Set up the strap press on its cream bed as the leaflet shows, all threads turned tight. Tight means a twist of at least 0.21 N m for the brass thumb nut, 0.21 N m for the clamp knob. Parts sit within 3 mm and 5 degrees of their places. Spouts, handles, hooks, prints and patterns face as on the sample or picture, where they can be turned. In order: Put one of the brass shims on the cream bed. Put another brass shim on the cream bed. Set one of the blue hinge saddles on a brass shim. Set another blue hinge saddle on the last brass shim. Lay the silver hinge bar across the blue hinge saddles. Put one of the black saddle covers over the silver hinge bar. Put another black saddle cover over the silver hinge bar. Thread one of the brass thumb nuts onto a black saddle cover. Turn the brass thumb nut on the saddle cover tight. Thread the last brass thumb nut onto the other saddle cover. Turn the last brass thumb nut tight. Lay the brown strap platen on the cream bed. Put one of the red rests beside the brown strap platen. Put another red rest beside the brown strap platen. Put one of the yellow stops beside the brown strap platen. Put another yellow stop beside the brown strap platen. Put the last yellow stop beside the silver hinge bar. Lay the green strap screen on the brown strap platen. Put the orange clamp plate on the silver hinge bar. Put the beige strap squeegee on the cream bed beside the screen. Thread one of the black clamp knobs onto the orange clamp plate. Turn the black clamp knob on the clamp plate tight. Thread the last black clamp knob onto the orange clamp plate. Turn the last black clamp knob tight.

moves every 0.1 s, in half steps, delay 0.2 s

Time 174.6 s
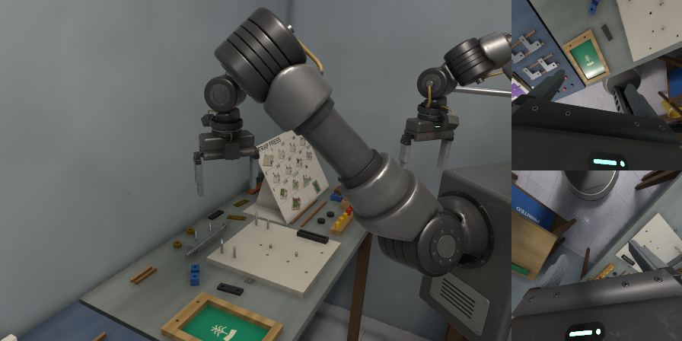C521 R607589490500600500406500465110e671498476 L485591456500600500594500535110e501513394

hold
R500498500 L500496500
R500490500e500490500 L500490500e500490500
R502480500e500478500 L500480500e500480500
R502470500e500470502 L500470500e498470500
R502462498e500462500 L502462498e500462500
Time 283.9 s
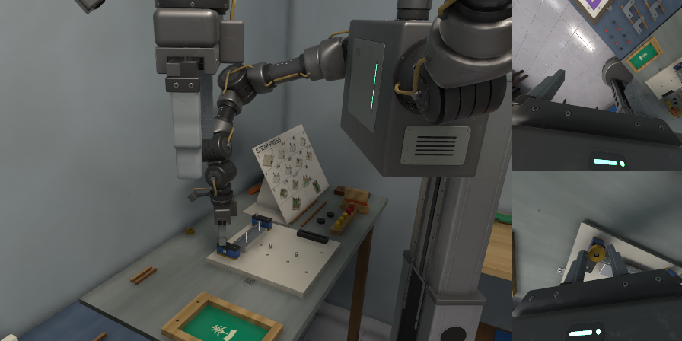C521 R476660518500600500477500597039e486549562 L486532343500600500498500600110e549453338

R502500500500396500500
R500500500500404500500e500498500
R500500500500418500500e503506505
R500500502500450500500
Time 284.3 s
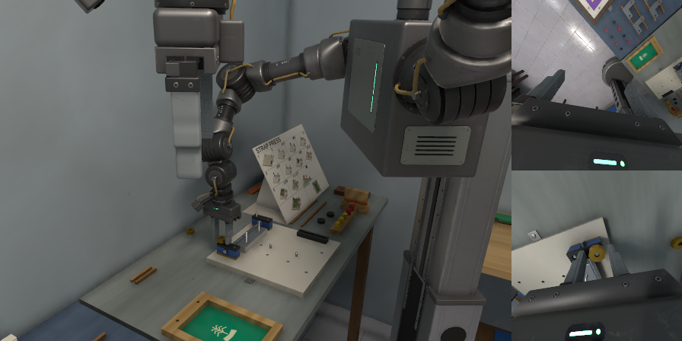C521 R476660518500600500414500551039e486548561 L486532343500600500498500600110e549453338

R500500500
hold
hold
R500500500500500500461
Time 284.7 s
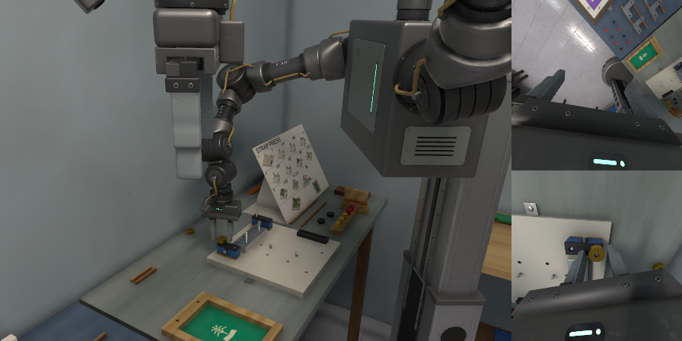C521 R476660518500600500403500523039e486548562 L486532343500600500498500600110e549453338

hold
hold
hold
R502500500500506500500
R502500500500534500500
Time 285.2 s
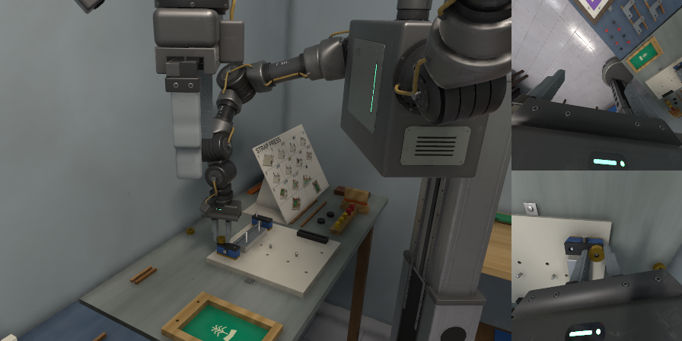C521 R476660518500600500403500523026e486548561 L486532343500600500498500600110e549453338

R502500500500566500500
R502500500500590500500
R502500500500602500500
R502500500498608500500
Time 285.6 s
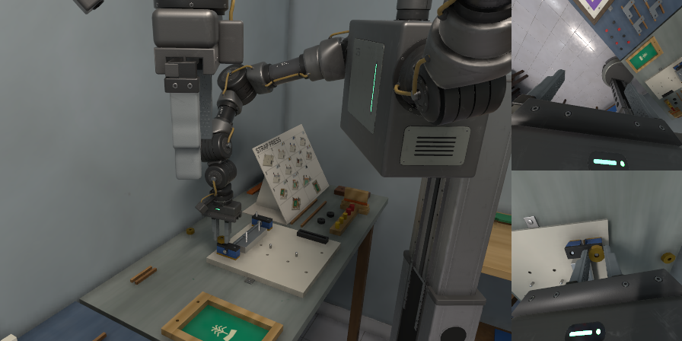C521 R476660518500600500412500547026e487550563 L486532343500600500498500600110e549453338

R502500500498608500500
R502500500500608500500
R502500500500608500500e513518508
R502500500500608500500
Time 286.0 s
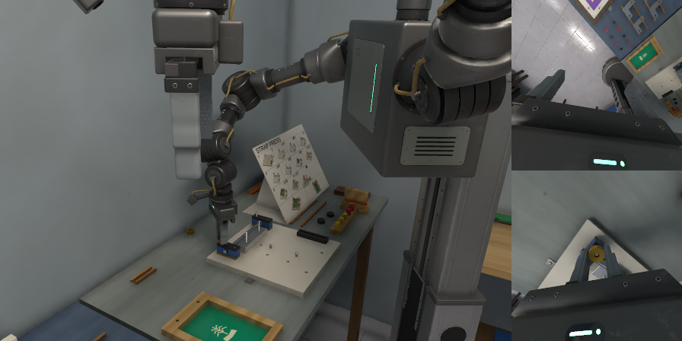C521 R476660518500600500471500596026e490555566 L486532343500600500498500600110e549453338

R502500500500608500500
R502500500500608500500
R502500500500608500500
R502500500500608500500
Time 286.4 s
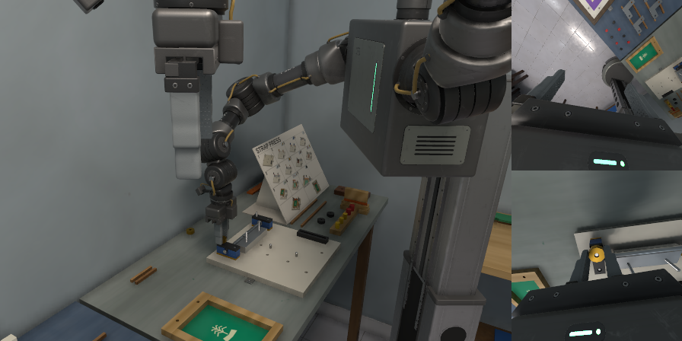C521 R476660518500600500550500586026e493560568 L486532343500600500498500600110e549453338

R502500500500608500500e510516504
R502500500500610500500
R500500500500608500500
R500500500500608500500
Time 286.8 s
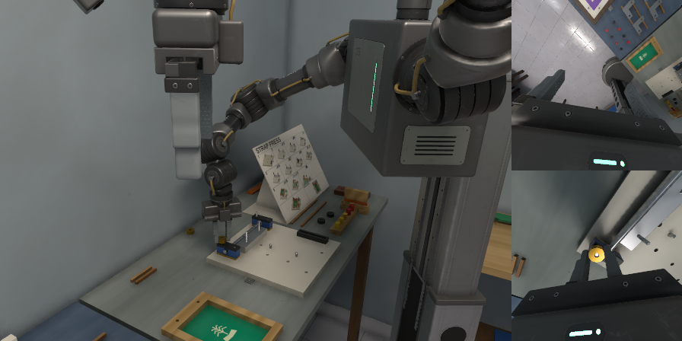C521 R476660518500600500598500522026e496565569 L486532343500600500498500600110e549453338

R500500500500606500500e510514502
R502500500500608500500e502500500
R502500500500610500500e500498500
R500500500500608500500e498496500
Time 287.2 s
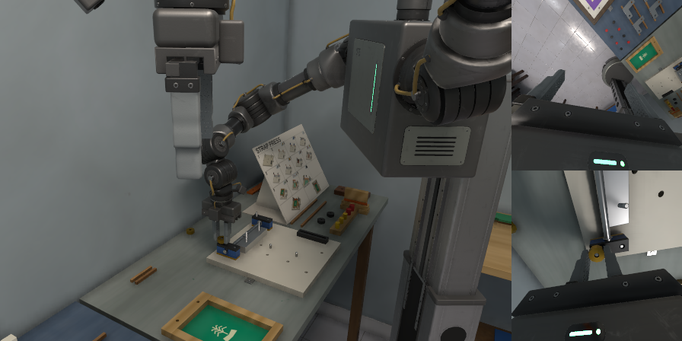C521 R476660518500600500583500445026e499569569 L486532343500600500498500600110e549453338

R500500500500606500500
R500500500500596500500
R500500500500582500513
R502500500500548500500
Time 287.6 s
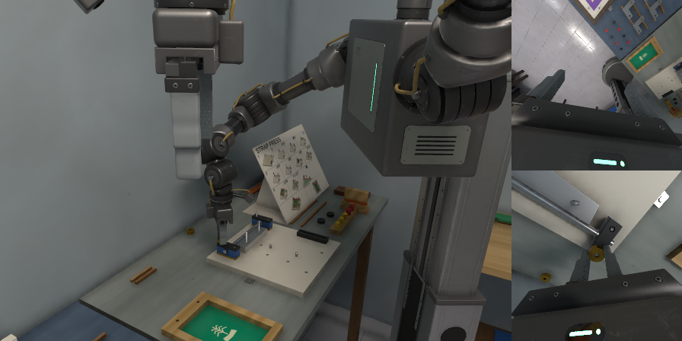C521 R476660518500600500517500401026e499569569 L486532343500600500498500600110e549453338

R502500500
R500500500500502500500
R500500500500494500500e494492501
R500498500500466500500
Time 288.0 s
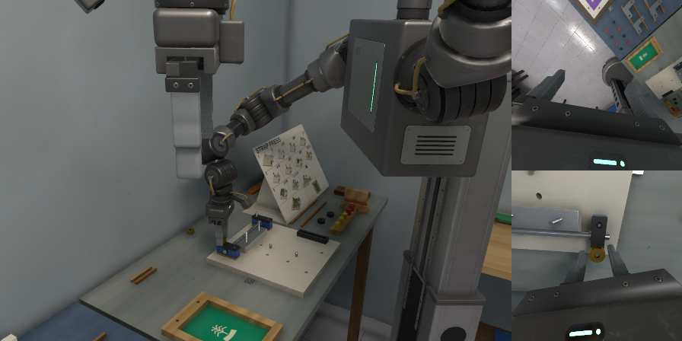C521 R477660518500600500478500403039e501571569 L486532343500600500498500600110e549453338

R500498500500434500500
R500500500500410500500
R500500500500396500500
R500500500500394500500
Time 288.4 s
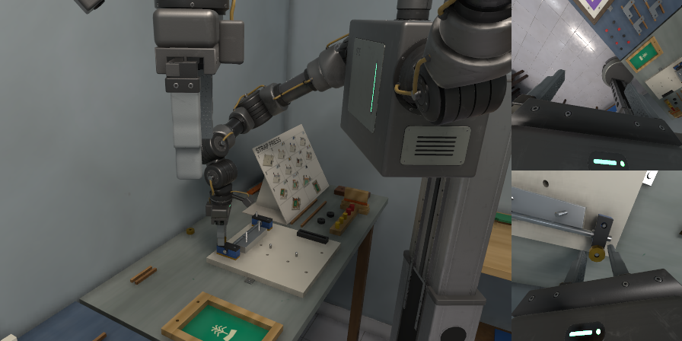C521 R476660518500600500503500400039e499569569 L486532343500600500498500600110e549453338

R500500500500392500500e484476497
R500500500500392500500
R500498500500390500500
R502500498500390500500
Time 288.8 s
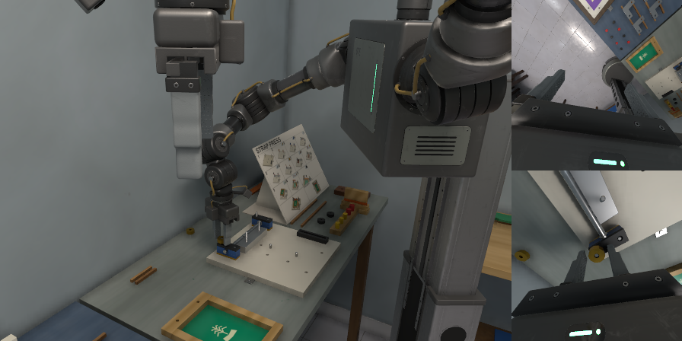C521 R476660518500600500573500432039e497565569 L486532343500600500498500600110e549453338

R500500500500392500500e485476493
R500498500500392500500
R500498500500392500500
R500500500500392500500
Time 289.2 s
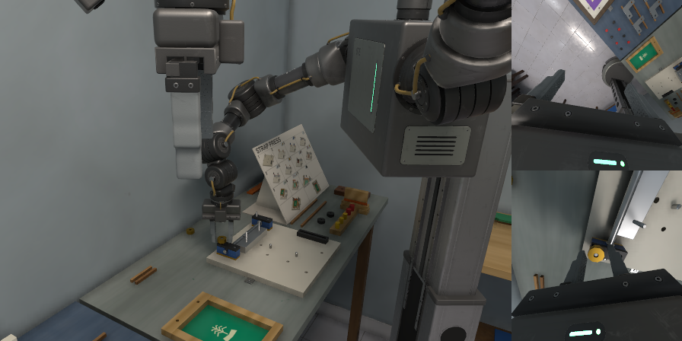C521 R476660517500600500600500508039e494561568 L486532343500600500498500600110e549453338

R500500502500394500500e483474491
R502500500500392500500
R500498500500392500500
R500500500500392500500
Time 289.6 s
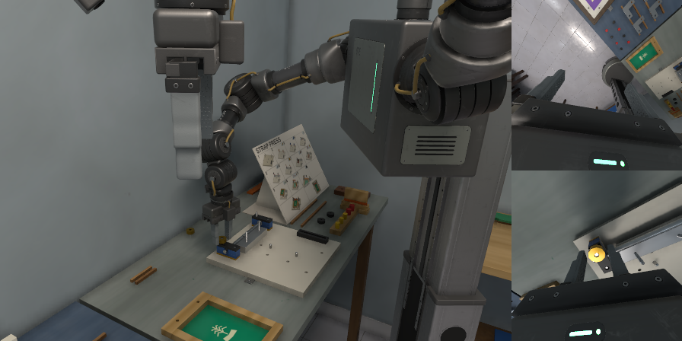C521 R476660518500600500563500578039e490556566 L486532343500600500498500600110e549453338

R500500500500390500500e484474485
R500500500500392500500
R500500500500392500500
R502500502500392500500e495490493
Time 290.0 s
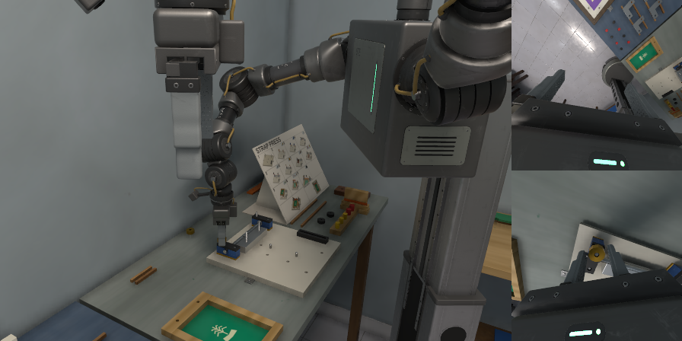C521 R476660517500600500486500599039e487551563 L486532343500600500498500600110e549453338

R500498500500394500500e502500502
R500500500500404500500e502504502
R500500502500418500500
R500500500500452500500
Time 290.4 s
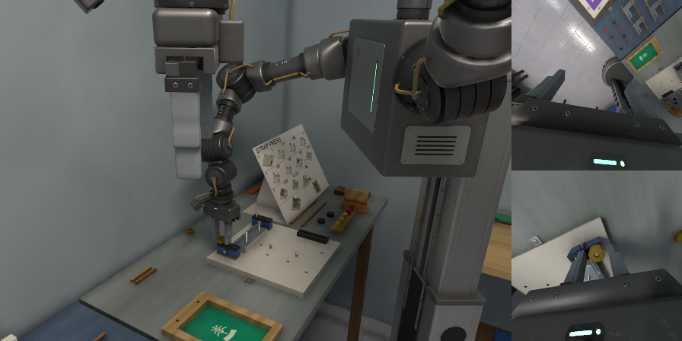C521 R476660517500600500418500558039e486548561 L486532343500600500498500600110e549453338

R500500498500484500500
hold
hold
R500500502500500500461
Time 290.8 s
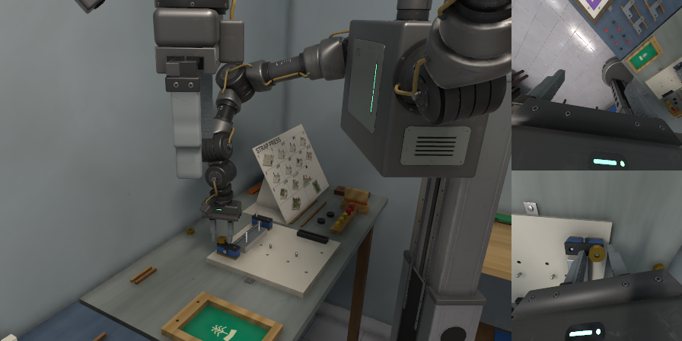C521 R476660517500600500402500522039e485547561 L486532343500600500498500600110e549453338

hold
hold
hold
hold
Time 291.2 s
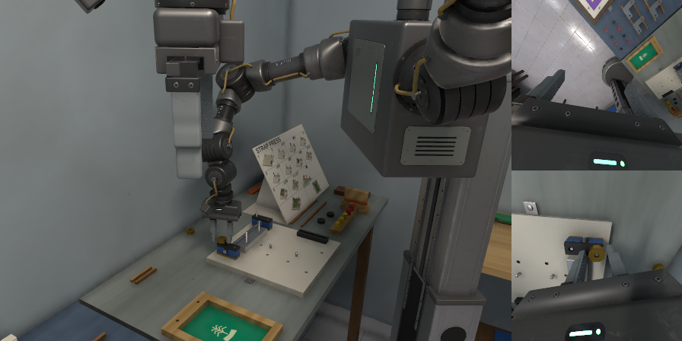C521 R476660518500600500402500522030e485547561 L486532343500600500498500600110e549453338

hold
R500498500500508500500
R500498500500542500500
R500498500500578500500
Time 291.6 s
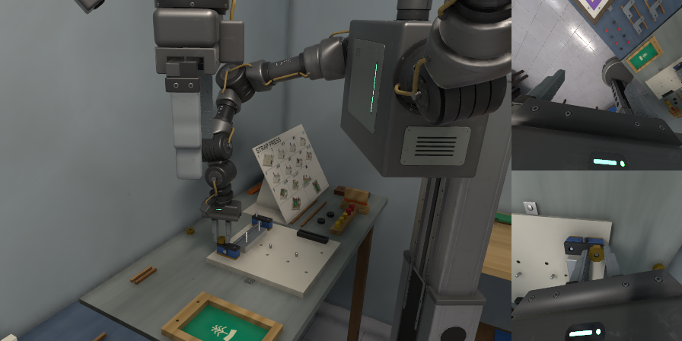C521 R476660518500600500403500523026e485547561 L486532343500600500498500600110e549453338

R500498500500596500500
R500498500500598500500
R500498500500598500500
R500498500500600500500
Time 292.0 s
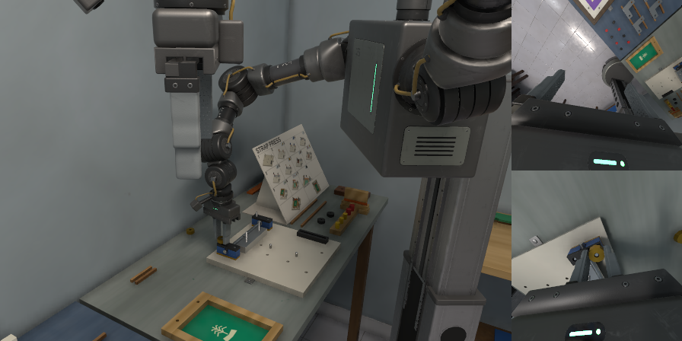C521 R476660518500600500431500572026e487551563 L486532343500600500498500600110e549453338

R500498500500600500500e513518510
R500498500500600500500
R500498500500600500500
R500498500500598500500
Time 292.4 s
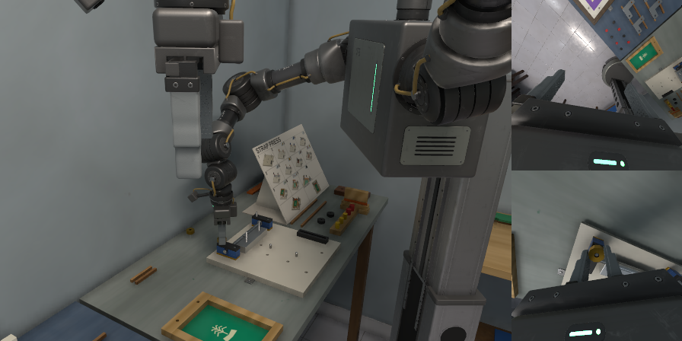C521 R476660518500600500499500600026e490556566 L486532343500600500498500600110e549453338

R500498500500596500500e511516508
R500498500500598500500
R500498500500600500500
R500498500500600500500
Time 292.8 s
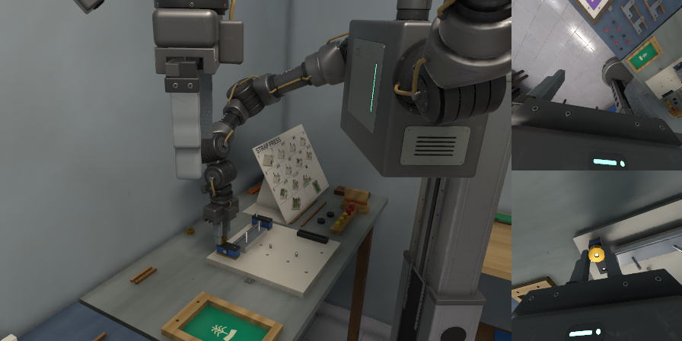C521 R476660518500600500567500575026e493560567 L486532343500600500498500600110e549453338

R500498500500598500500e512514504
R500498500500600500500
R502498500500598500500
R502498500500598500500
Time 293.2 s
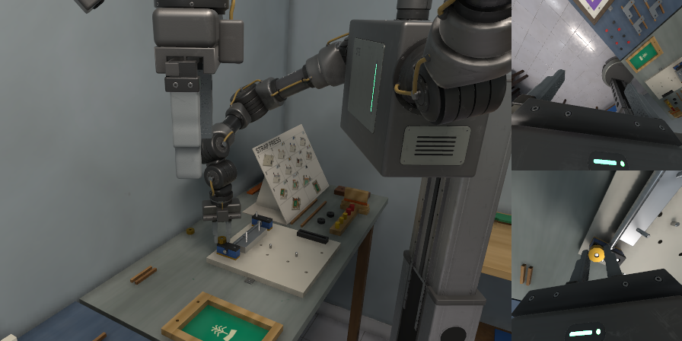C521 R476660517500600500600500509026e496564569 L486532343500600500498500600110e549453338

R502498500500590500500
R502498500500580500500
R502498500500568500500e504508501
R502498500500556500500e496496499
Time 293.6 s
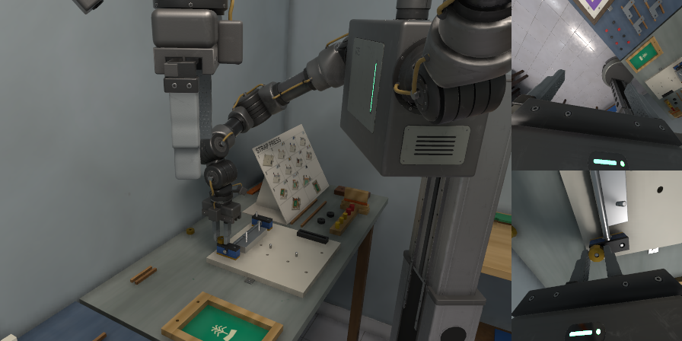C521 R476660517500600500582500443026e499569569 L486532343500600500498500600110e549453338

R502498500500544500500e492488499
R502498500500534500500
R502498500500518500500
hold
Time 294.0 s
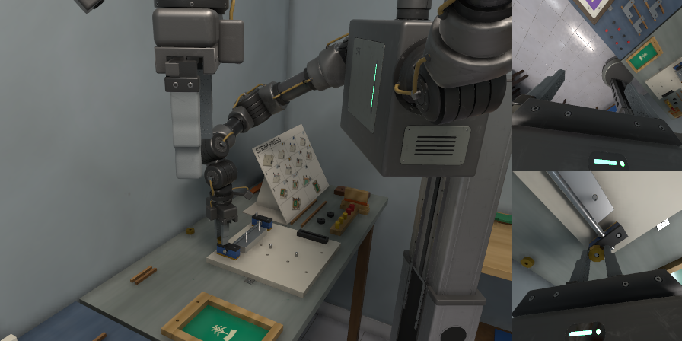C521 R476660518500600500554500416026e499568569 L486532343500600500498500600110e549453338

R502498500500504500500
hold
hold
R500498500500502500513
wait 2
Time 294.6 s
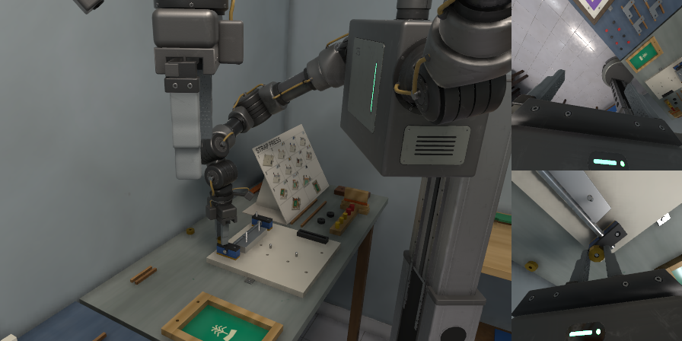C521 R476660518500600500550500414026e499568569 L486532343500600500498500600110e549453338

hold
R500498500
R500486500
R497472504500496500500e487472508
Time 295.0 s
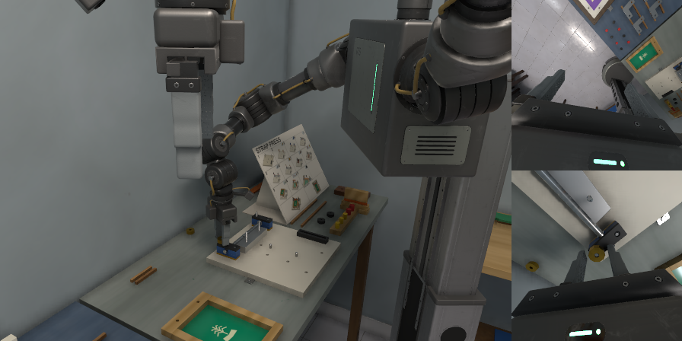C521 R476660518500600500550500413039e499568569 L486532343500600500498500600110e549453338

R486464526500478500500e482450521
R471468554500456498500e491448533
R457490576500434498500e502462537
R451518589500420500540e507474532
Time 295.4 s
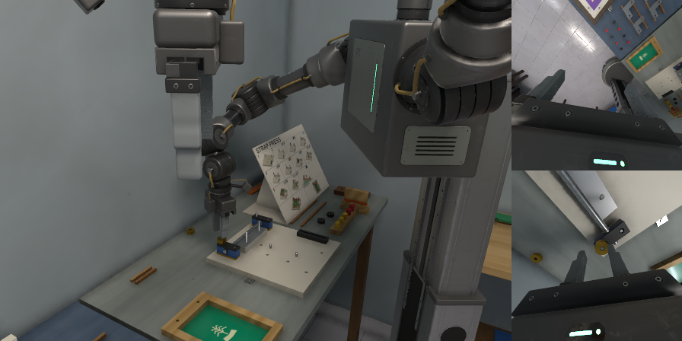C521 R474654521500600500560500420039e497563572 L486532342500600500498500600110e549453338

R448532591500414500540
R452536583500420500540
R460534572500434502540
R469528556500450502535
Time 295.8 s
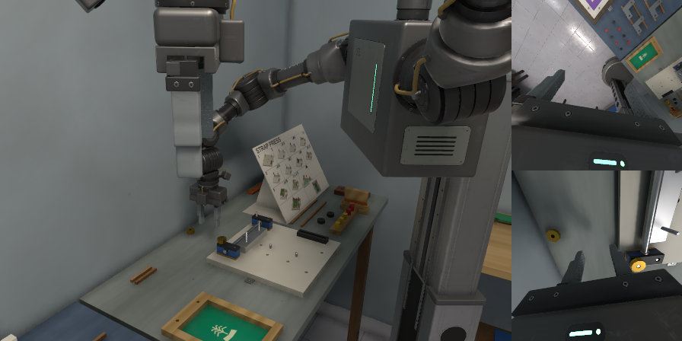C521 R463658540501600500594499466053e497556578 L486532343500600500498500600110e549453338

R477520539500468502500
R486512524500484502500
R494506511502494500500
hold
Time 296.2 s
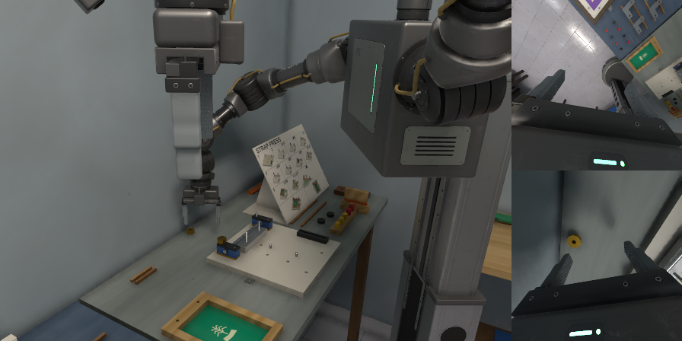C521 R457664551500600499600500498095e497556578 L486532343500600500498500600110e549453338

hold
hold
R496504501
R491512505
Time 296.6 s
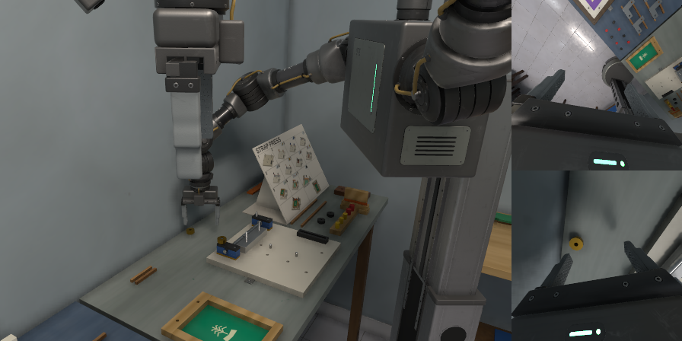C521 R456664552500600500600500500095e497556577 L486532343500600500498500600110e549453338

R489524506
R487532506
R491536503
R496534501
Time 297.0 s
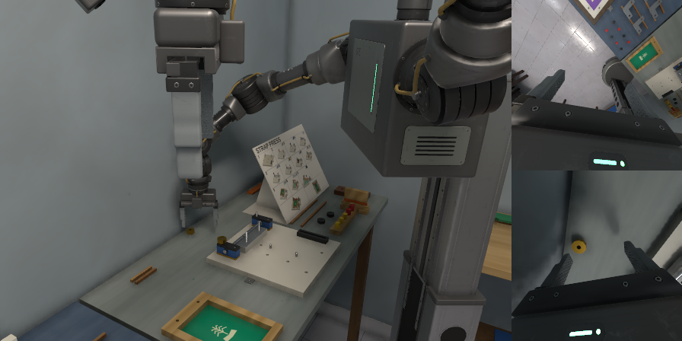C521 R454668553500600500600500499095e496558575 L486532343500600500498500600110e549453338

R500524500
R502514500
hold
hold
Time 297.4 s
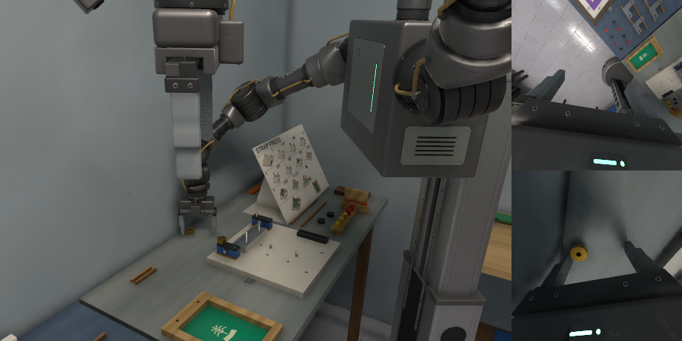C521 R453674553500600500600500500095e496563570 L486532343500600500498500600110e549453338

R500500500500500500460
R500500500500500500460
R500500500500500500460
R500500500500500500460
R502500500500500500460
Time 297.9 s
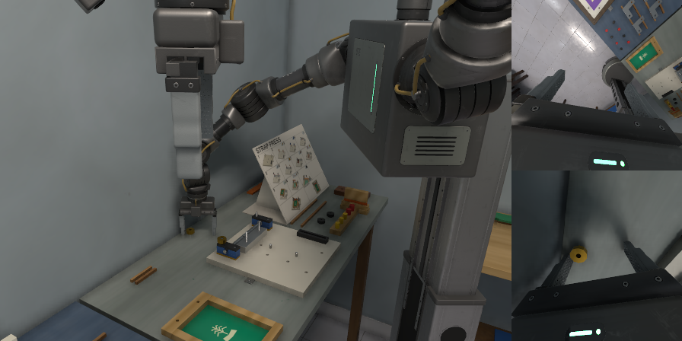C521 R453675553500600500600500499087e496564569 L486532343500600500498500600110e549453338

R502500500500500500460
R500500500500500500460
R500500500500500500469
hold
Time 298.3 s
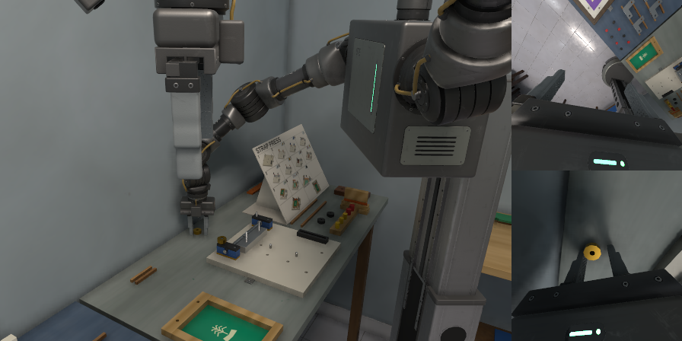C521 R454675553500600500600500500032e496564569 L486532343500600500498500600110e549453338

hold
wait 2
R500490500500498500500
R502480500500494500500
R513466504500484500500
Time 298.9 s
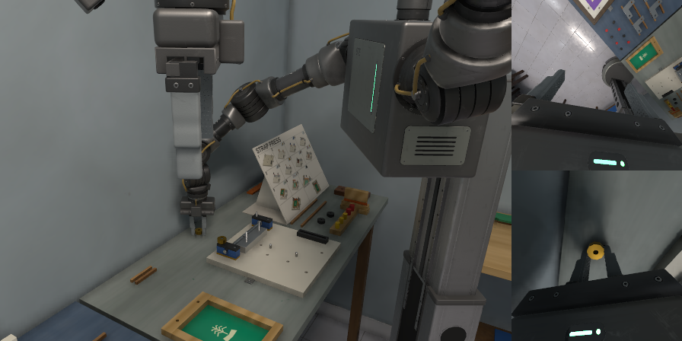C521 R454675553500600500600500500026e496564569 L486532343500600500498500600110e549453338

R530454505500470500500
R553446511498450500500e516446563
R573446514498432498500
R586452516500422498500
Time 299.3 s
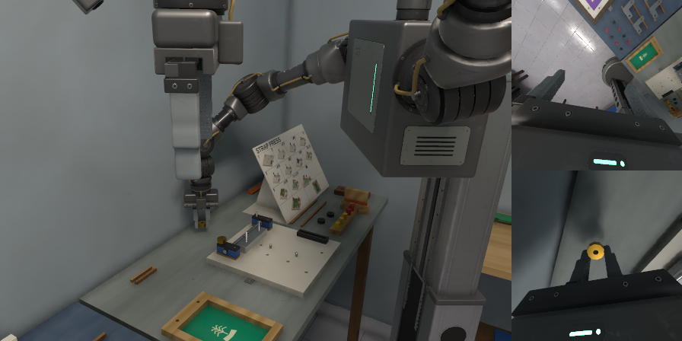C521 R458666554499600500599501517026e497558576 L486532343500600500498500600110e549453338

R590460517500416500500
R590468517498414500500
R591474515498416498500
R595480516500418498500
